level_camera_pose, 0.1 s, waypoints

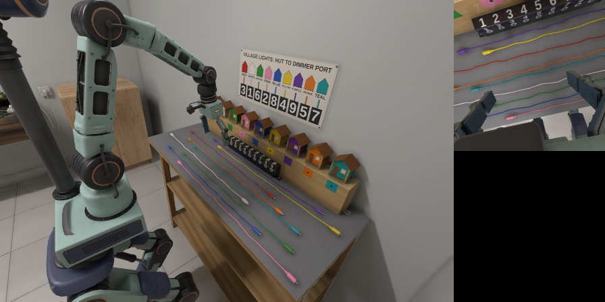R -37 449 819, 14 98 10, 61 -1 -79, 138. Base. Camera 598, 1 53 85, 100 -2 0
R491612455514598510561499421138 B500500500

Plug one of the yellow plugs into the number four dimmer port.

R491613456515598510563499423138 B500501500
